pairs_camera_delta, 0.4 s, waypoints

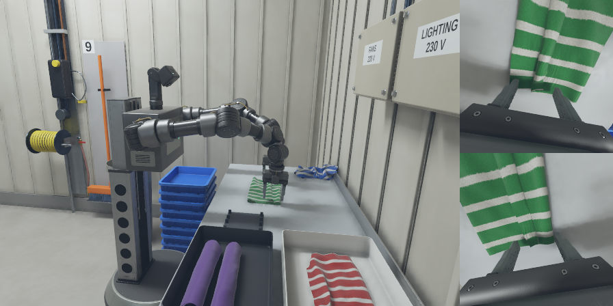R 197 200 1337, -7 96 26, 99 10 -13, 70. L 222 135 1590, -8 96 26, -99 -12 12, 70. Base. Camera 558, 1 -97 -25

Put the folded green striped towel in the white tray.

R: position x=+0 y=-26 z=+49 rotation rx=-1.6 ry=+2.7 rz=-10.4 | L: position x=-14 y=+0 z=-54 rotation rx=-1.8 ry=+2.8 rz=-11.4 | base forward=+0 left=+0 turn_left=+0.0
